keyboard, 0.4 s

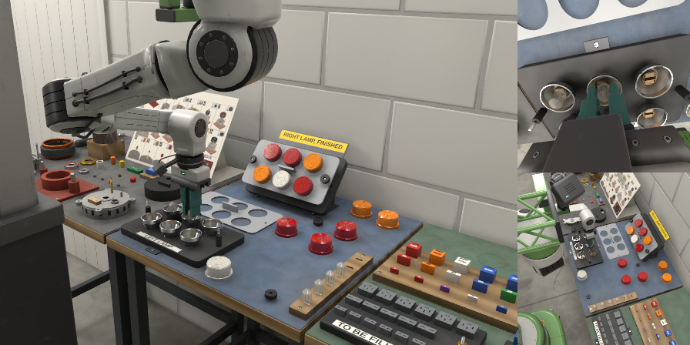R -163 549 1202, 0 100 0, 78 0 -62, 18. Base. Camera 613, 1 35 94, 100 -2 0

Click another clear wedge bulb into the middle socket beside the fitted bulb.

> f5 x18
